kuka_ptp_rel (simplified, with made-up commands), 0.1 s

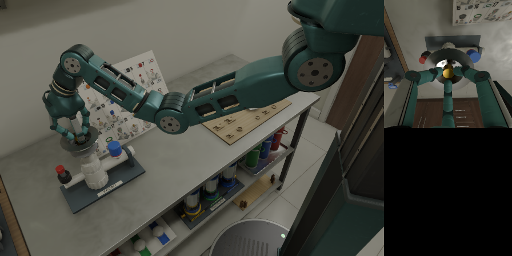R joints -5 52 76 13 -90 168, 658 82 241, -2 3 -100, -92 -39 1, 25, tips 0 -21 152, 19 11 152, -18 10 152. Torso joints 685. Base. Camera 171 529 783, 21 -70 -68, -96 -27 -2

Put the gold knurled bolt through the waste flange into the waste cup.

PTP_REL {A1 0.03, A2 0.13, A3 0.12, A4 0.02, A5 -0.25, A6 0.04}
GRIP(28.5)
